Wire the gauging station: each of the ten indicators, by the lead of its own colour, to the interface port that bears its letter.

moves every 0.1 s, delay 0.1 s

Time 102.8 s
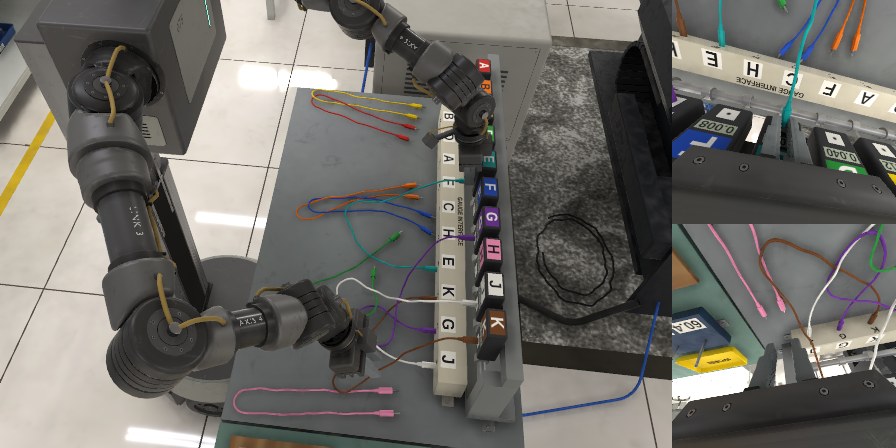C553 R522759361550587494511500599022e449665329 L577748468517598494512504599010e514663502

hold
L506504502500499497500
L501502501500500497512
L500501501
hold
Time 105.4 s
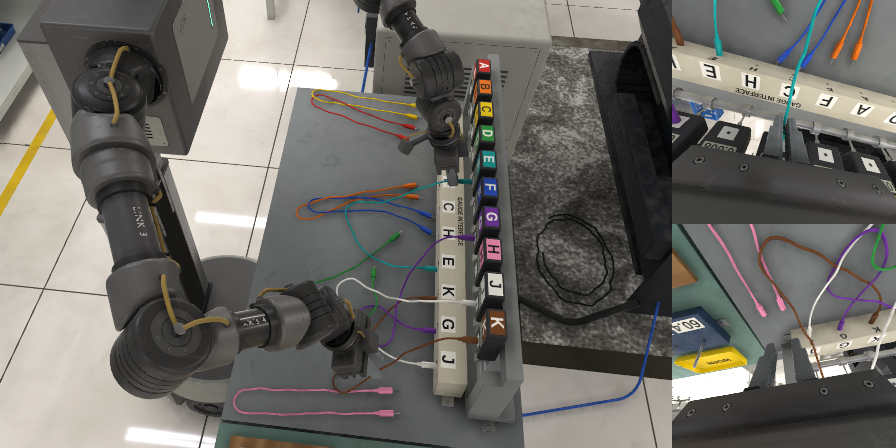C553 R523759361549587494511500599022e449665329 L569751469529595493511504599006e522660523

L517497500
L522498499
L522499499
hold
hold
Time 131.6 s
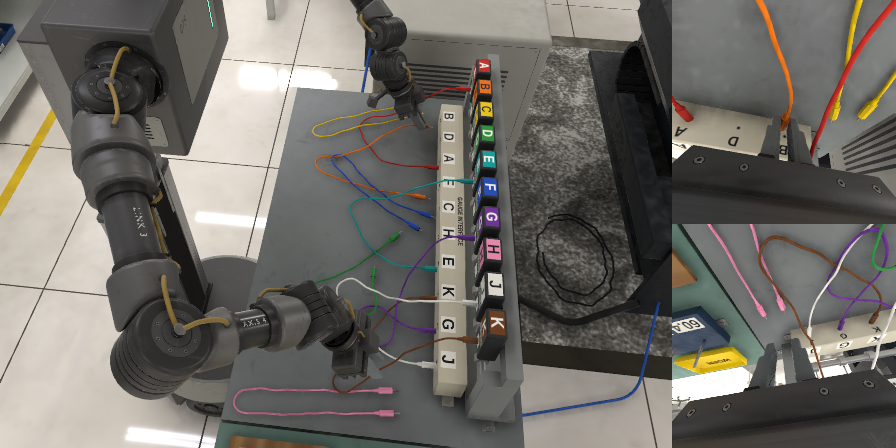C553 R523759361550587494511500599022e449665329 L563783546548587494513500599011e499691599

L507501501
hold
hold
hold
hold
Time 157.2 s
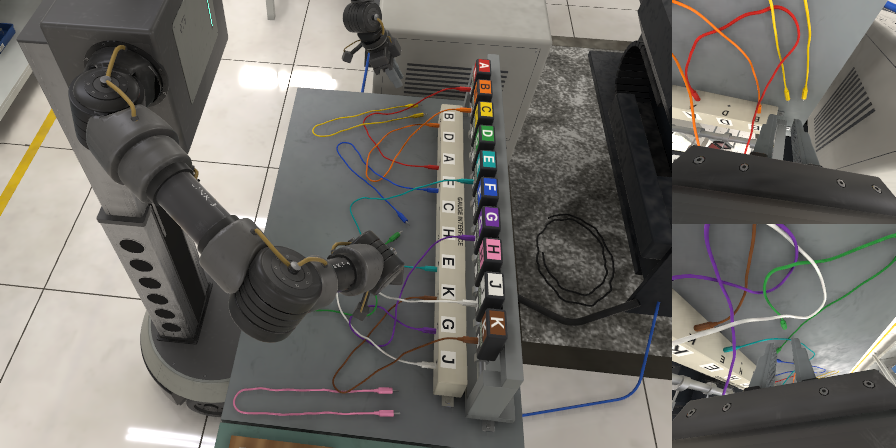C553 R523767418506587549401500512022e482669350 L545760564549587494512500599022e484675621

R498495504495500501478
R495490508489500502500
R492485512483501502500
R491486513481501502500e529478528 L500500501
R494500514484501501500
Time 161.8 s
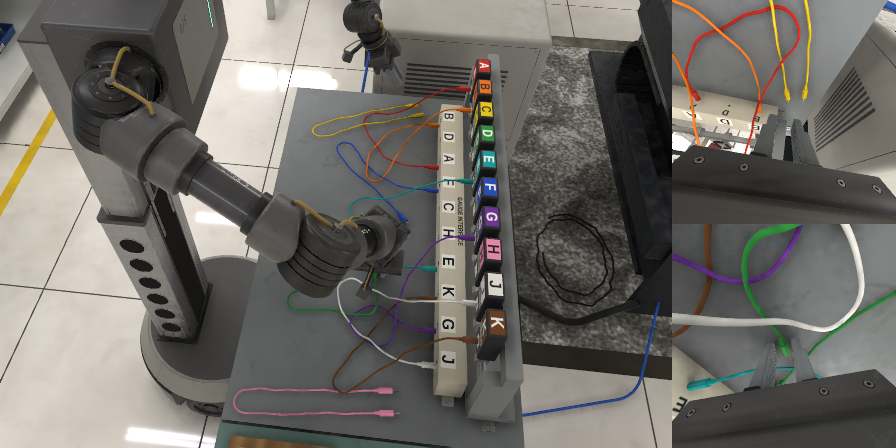C553 R526789431505596529401501515020e496681374 L546759564549587494512500599022e484675621

hold
hold
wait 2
R500491497
R500481493
R499466489
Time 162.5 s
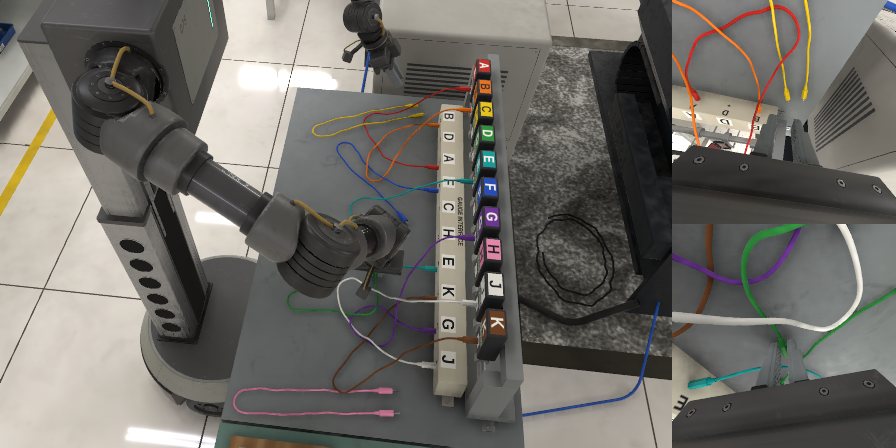C553 R526787431505596528401501515011e496681373 L546760564549587494512500599022e484675621

R498457487
R498450485e495462476
R498449486500501500500
R501454497501506500500
R505463510503512500500
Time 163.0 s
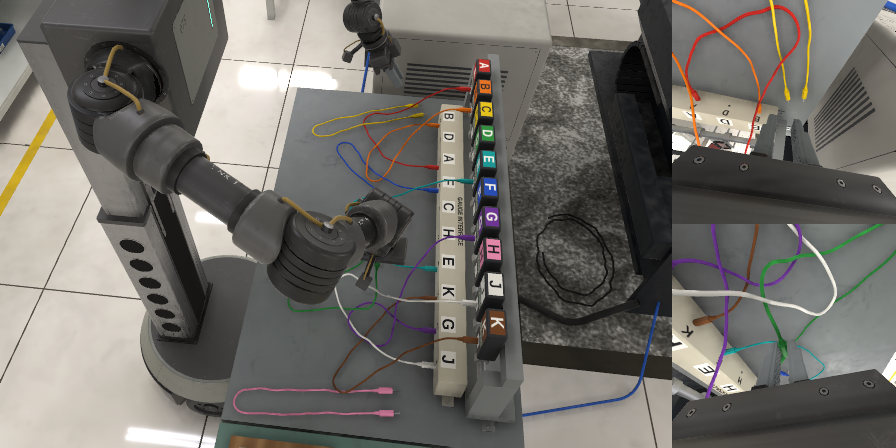C553 R525766425506596529401501516011e494666363 L546759564549587494512500599022e484675621

R509476522504517500500
R511487528504519500500
R511493533504520499500
R512494533504521499500e511506518
R511495533504521499500e511505518
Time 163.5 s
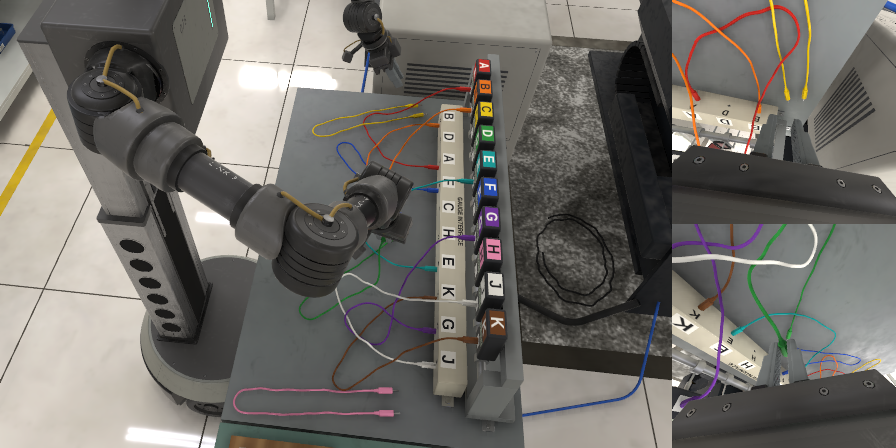C553 R530756436515594531410500544011e495663364 L546760564549587494512500599022e484675621

R511494532504520499500e512505521
R510494532504520498500e511506521
R511493532504520498500
R511494532504521499500
R511494531504520499500
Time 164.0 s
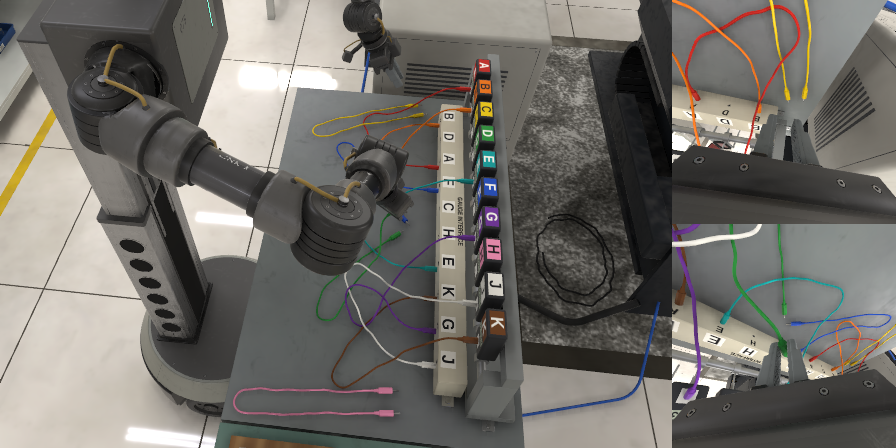C553 R535754451528591530430498571011e500666374 L546759564549587494512500599022e484675621

R511494531504520499500
R511494531504520499500
R511494531504521499500e512503536
R510494530504521498500e511502537
R510493530504520498500
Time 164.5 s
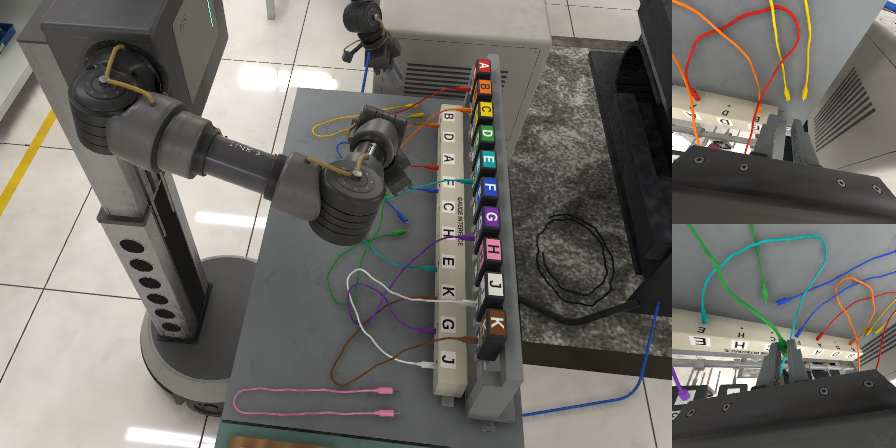C553 R541751466538589525457493590011e506669389 L546760564549587494512499599022e484675621

R510494531504520499500
R511494531504521499500
R511494531504521499500
R513494530504520499500
R517495528504519499500e499510542
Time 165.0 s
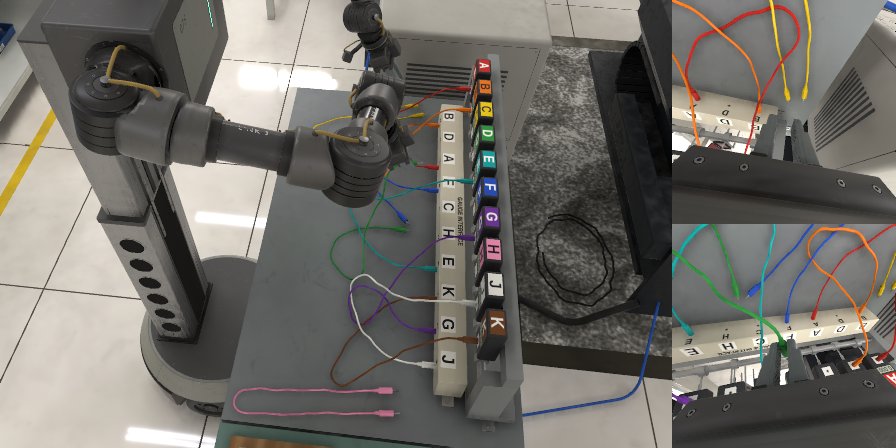C553 R545748480547587517486488598011e509671408 L546759564549587494512499599022e484675621

R528498523503517499500e496516536
R540501516503514499500e493522529
R548504505502508499500e494516520
R549506497
R540504494500500499500
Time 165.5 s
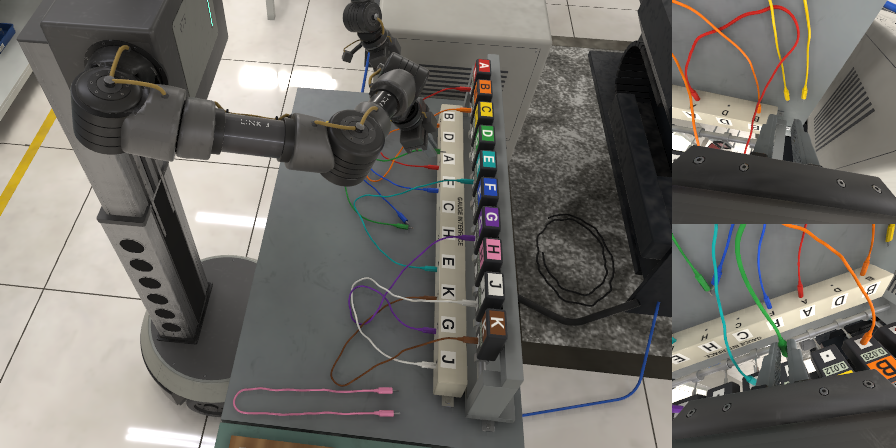C553 R562748489551586509512483598011e508677424 L546760564549587494512500599022e484675621

R527502495
R514500498
R507499499
hold
hold
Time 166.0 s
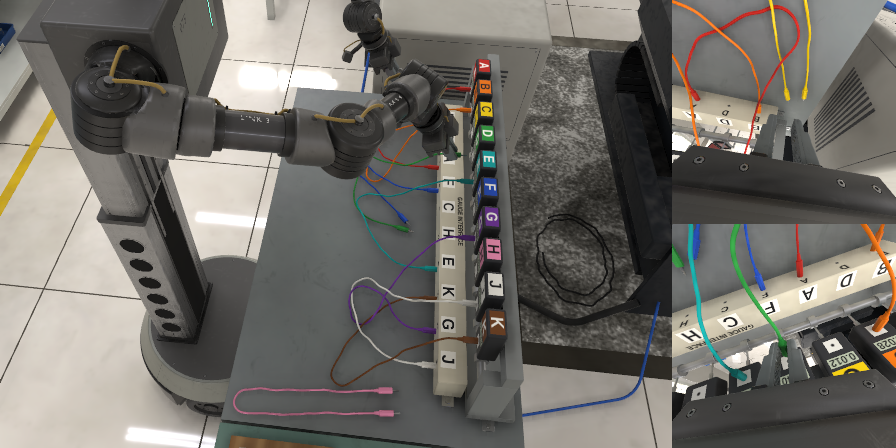C553 R572749488551585509511483598011e508677428 L545760564549587494512500599022e484675621

hold
hold
R500500500
R502500500
R506500499500500502500
R509499498
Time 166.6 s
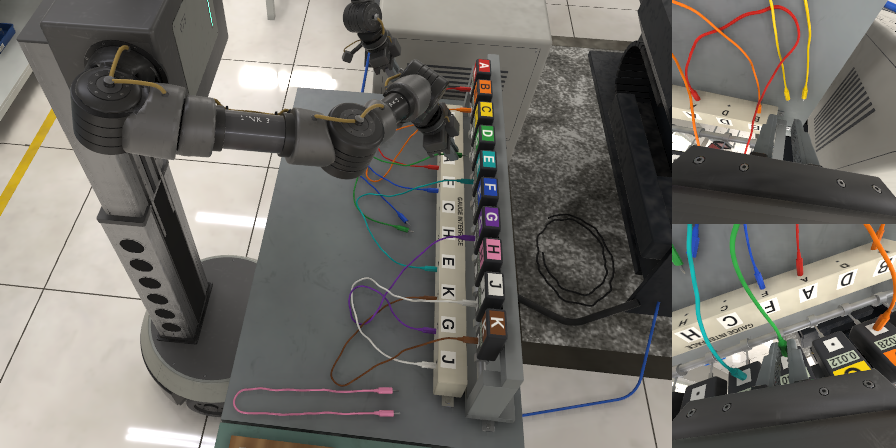C553 R572749488551585509511483598011e508677428 L546759564549587494512500599022e484675621

R512499497
R513499498
R514499498
R515499498
R516499498 L500500500
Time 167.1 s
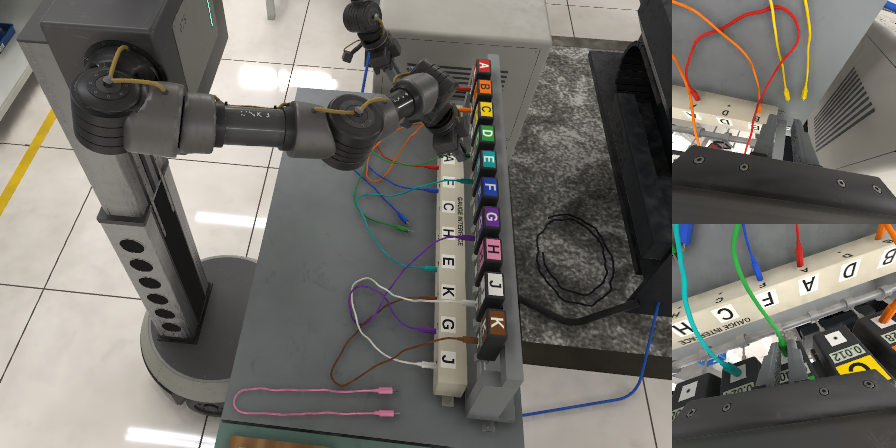C553 R577749487549587509511483598011e507675432 L545759564549587494512500599022e484675621

R515499498
R513499498501501498500
hold
hold
R506499499
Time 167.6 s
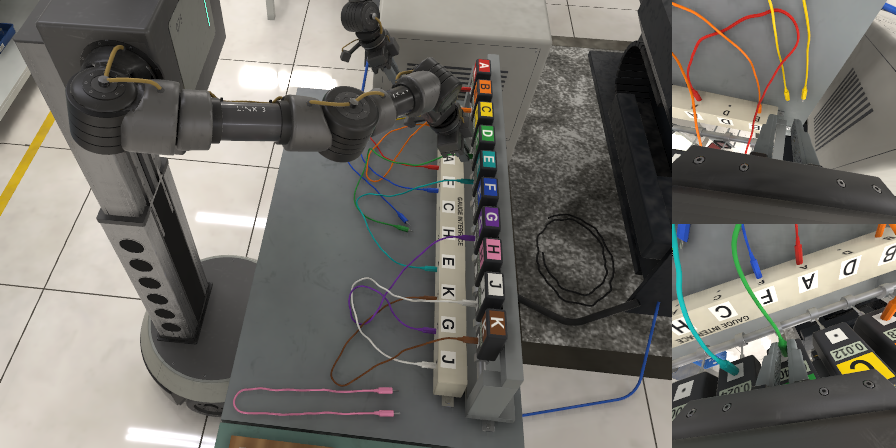C553 R579749487547588509512483598011e507674435 L544759564550587494512499599022e484675621

R501499499500501497511
R500499499
hold
hold
hold
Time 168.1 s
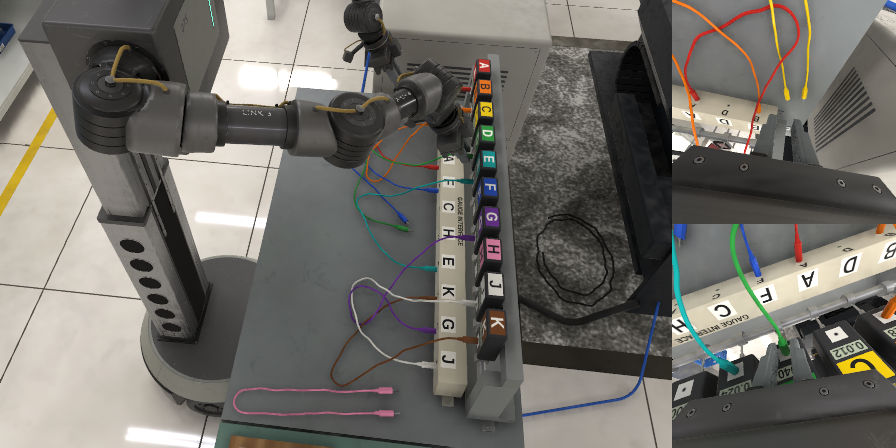C553 R579749487549587509512483598022e508675432 L546760564549587494512500599022e484675621

hold
hold
hold
hold
hold
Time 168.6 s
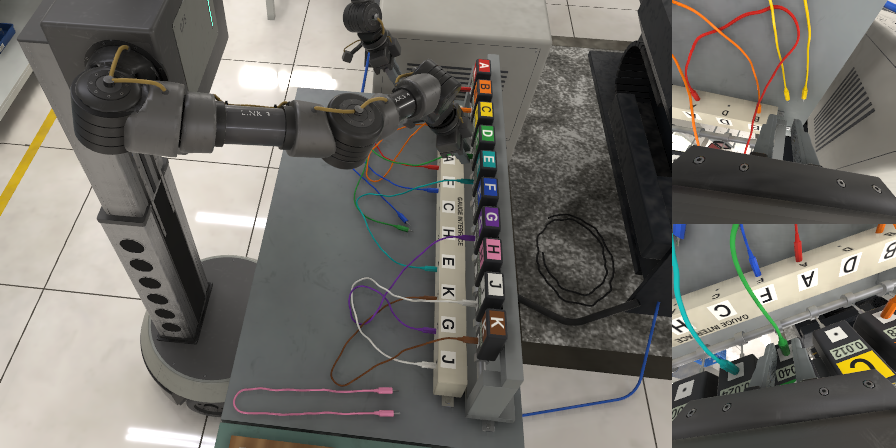C553 R579749487550586509512483598022e507675432 L546760564549587494512500599022e484675621

hold
R499500500
hold
hold
hold
R494492499
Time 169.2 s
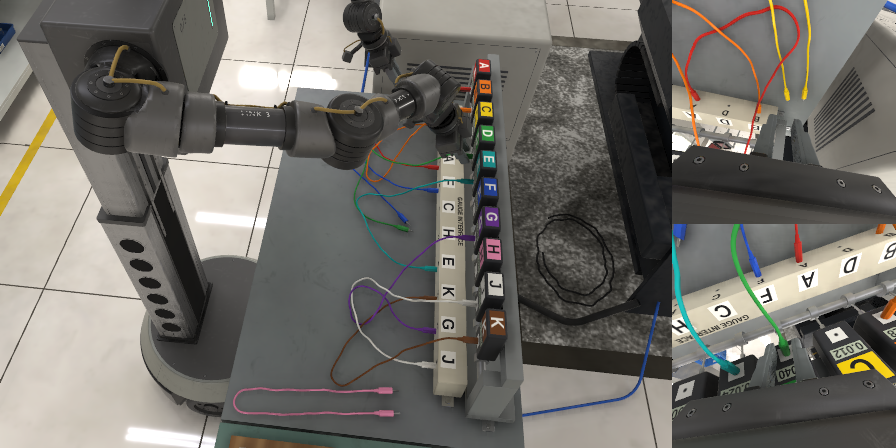C553 R579749487550586509512483598022e507675432 L545760564549587494512500599022e484675621

R487486499 L499500498
R472485501e504496481 L498500491
R458492502 L497501480500501500500
R450499494499500500500 L495502466500502500500
R450504481 L493502454500503500500
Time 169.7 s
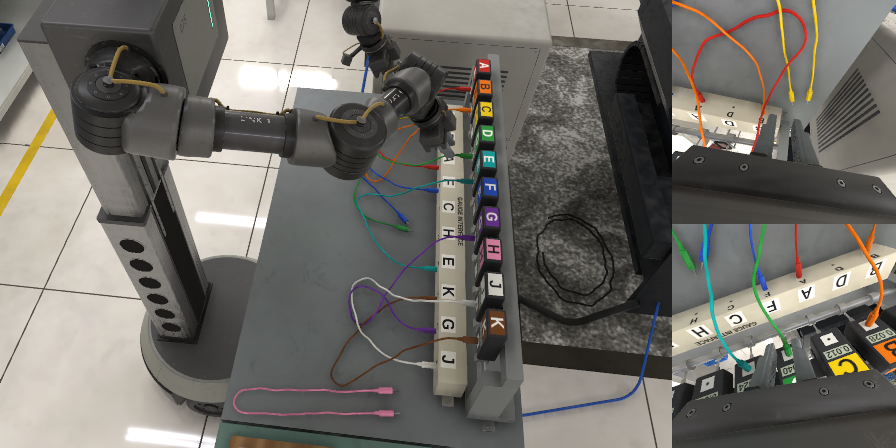C553 R567744487550586509512483598022e509675425 L545760560549587494513500599022e485676619

R461507463498500500500 L491503446500504500500e529514468
R472509450497500501500 L491503443500504500500e531514463
R479510442497500501500 L491504441500504500500e532515455
R481510442497500501500 L491504441500504500500e531515452
R481509441497500500500 L491504441500504500500
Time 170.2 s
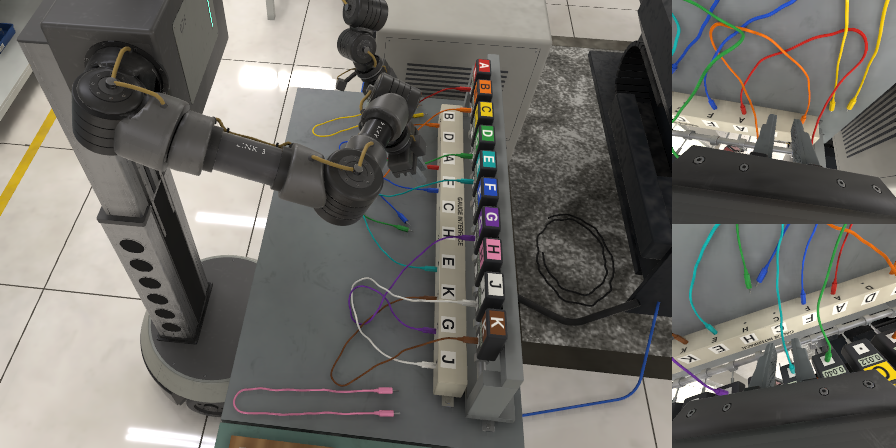C553 R551748468550586506512486598022e506681406 L541761534549587491519500598022e498683604

R481509442496500500500e486503450 L490503441500504500500
R481509442496500500500e484500450 L490504442500504500500
R481509442 L490504441501505500500
R482509442497500500500 L491504442501504500500
R482509442497500500500 L491503441500504500500e514509440
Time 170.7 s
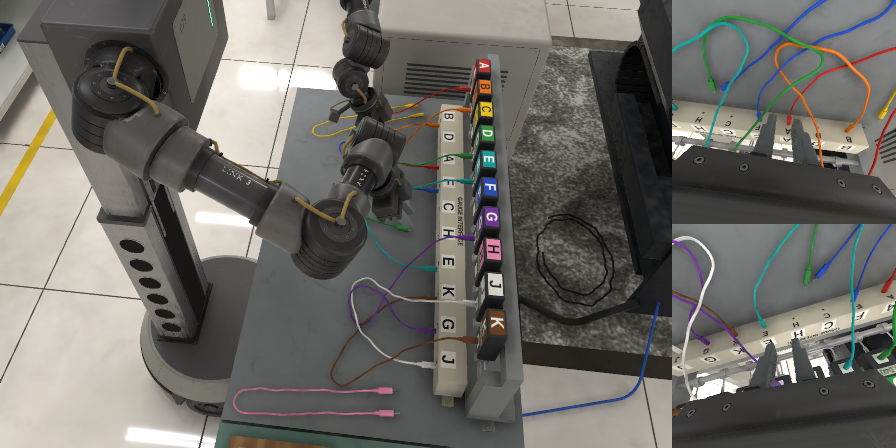C553 R542752440550586502511491599022e499682381 L537763506548587487526499596022e511690579

R481509442496500500500 L490503441500504500500e510508442
R481508442497500500500 L490503442500504500500e507506444
R481508443497500500500 L490503445500504500500e502506447
R481509443497500500500 L492503449500504500500e500504452
R482508445497500500500 L494502461500503500500
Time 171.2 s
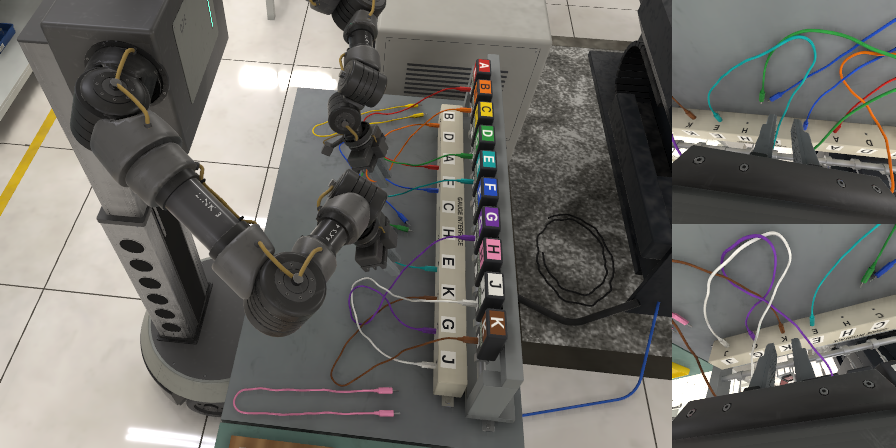C553 R533756412550586497511496599022e483683357 L532765478547587485532499595022e515693551

R484508449497500500500 L496502475
R488505461498500500500 L497501488499501500500
R491504473 L498500494
R496501487499500500500
R498500495
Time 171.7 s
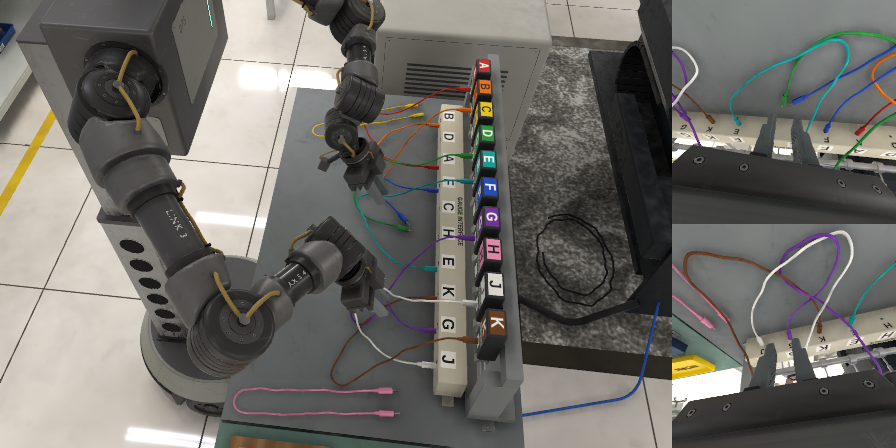C553 R527759393550586494512500599022e466681342 L531766469547587483535500594022e514695540

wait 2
L500500500
R500500500
hold
L503504499500500500495
L508512498
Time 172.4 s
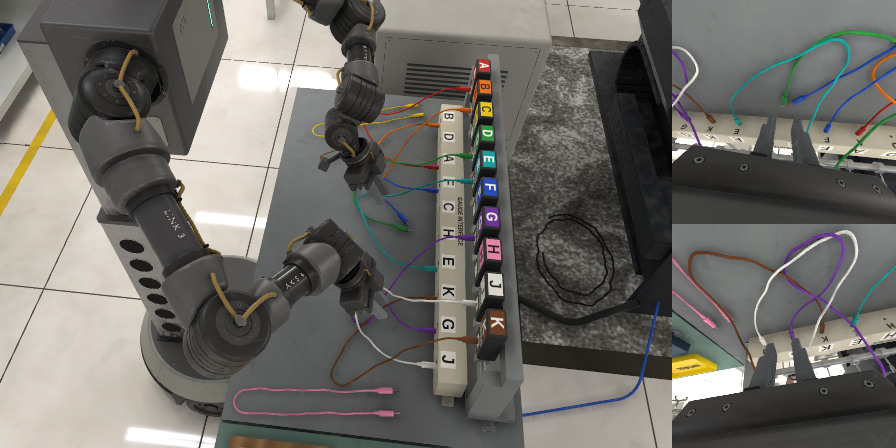C553 R527759392550586494511500599022e465681341 L531766469547587483535500594022e514695540

L515523496
L521533493500501500500e497505499
L524538492e497505494
L524537492e496505489
L520532493
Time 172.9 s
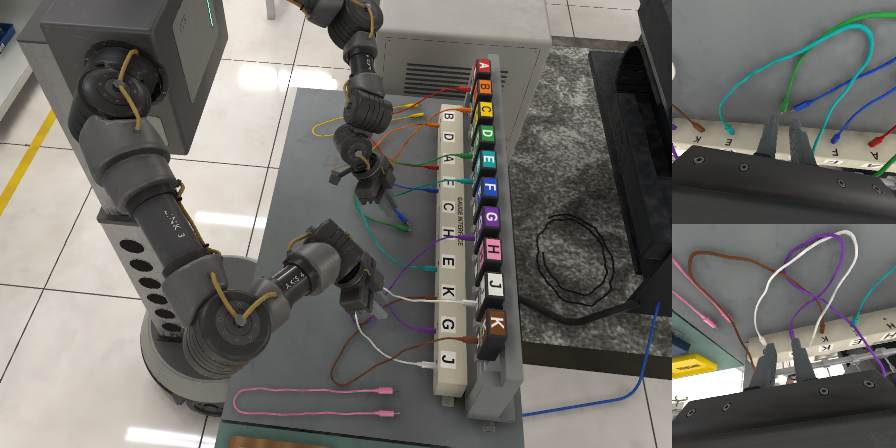C553 R527759392550586494511500599022e465681341 L538777466546587483535499594017e513697539

L515526494
L510518496
hold
hold
hold
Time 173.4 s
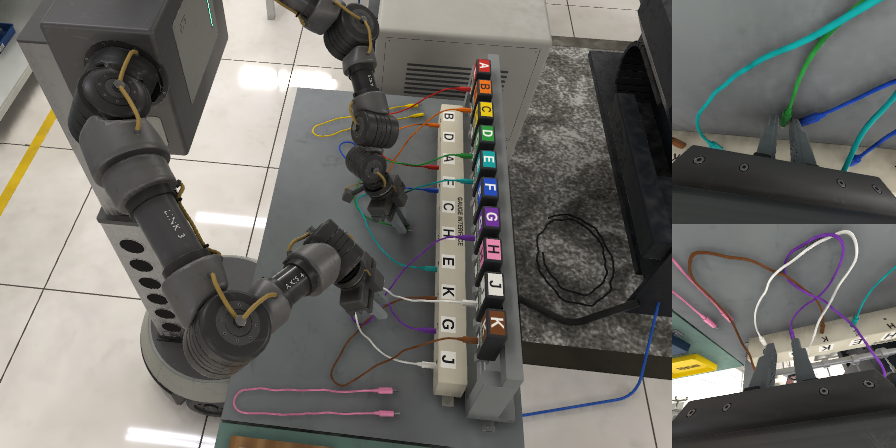C553 R527759392550586494511500599022e465681341 L545788464546587483536500593017e511700535

L500500500500500500483
hold
hold
hold
hold
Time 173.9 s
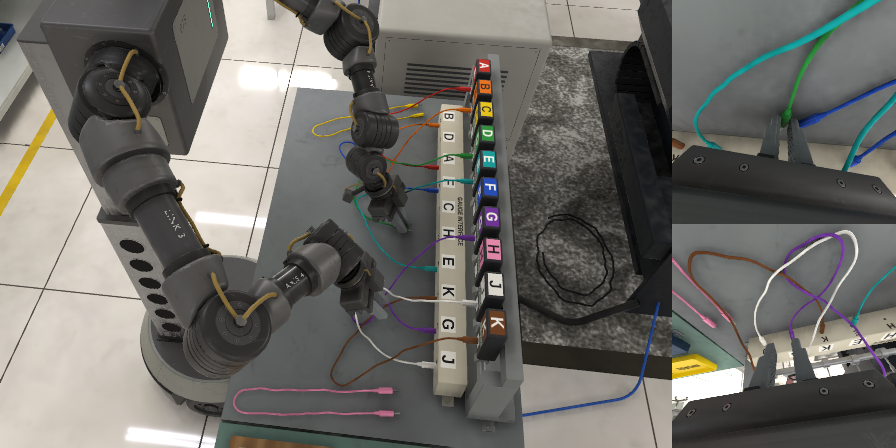C553 R527759392550586494511500599022e465681341 L545789464547587483536500593011e511700535

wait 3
L496492502
L490482504
L483468507e507491514
L477460509e508489513
L475454510
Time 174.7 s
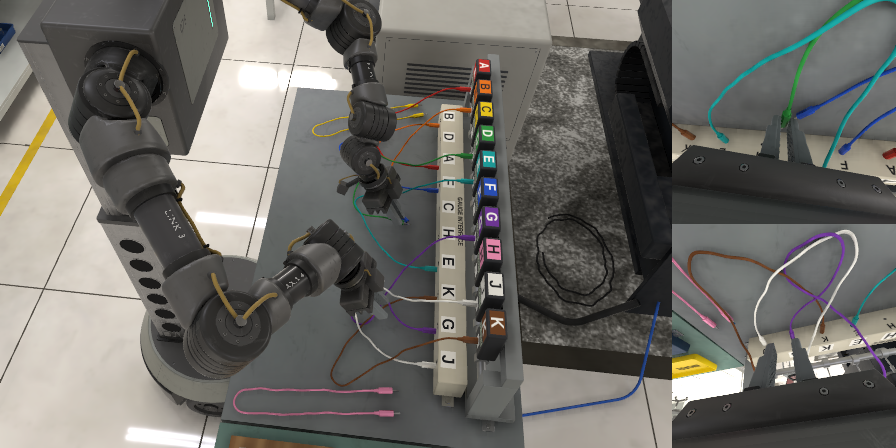C553 R527759392550586494511500599022e465681341 L541783465547587482536500593011e512698538

L475452512
L481456522501499500500e507487509
L489464534501497500500e514473514
L500477548501495500500e518462526
L508487558501493501500e518458538
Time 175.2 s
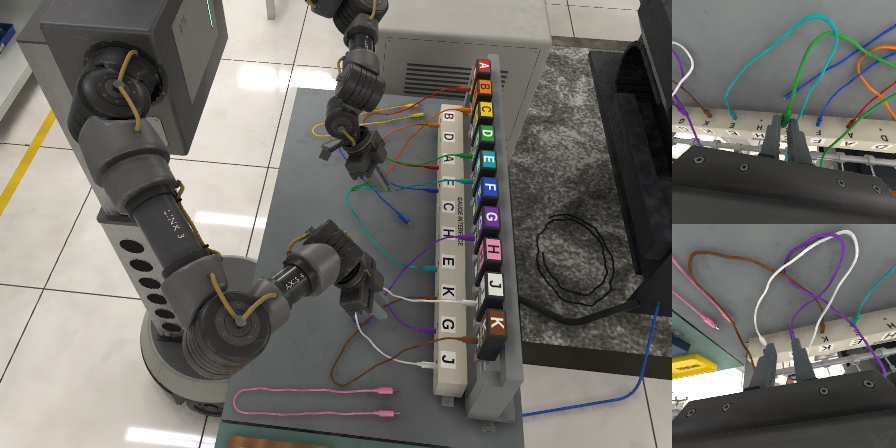C553 R527759392550586494511500599022e465681341 L531760475547586483534500594011e516692544

L513494564501493501500e509468549
L514495564500493501500e500479556
Re502496500 L513496563500493501500e493488560
L513495562500493501500e488490561
L513495561500494501500e481494562
